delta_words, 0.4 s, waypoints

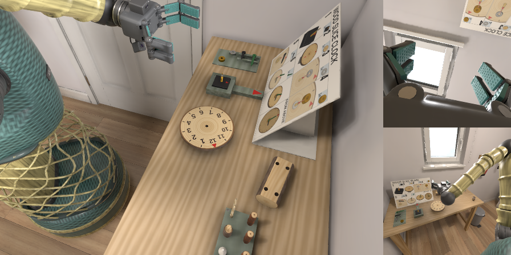R -20 330 488, 89 7 -45, 46 -9 88, 112. Base. Camera 687, -2 81 59, 100 3 0

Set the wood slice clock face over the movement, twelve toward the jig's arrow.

R left 6 down 42 away 24 tipnear 13 cw 2 tipleft 11 close 40 B500500500
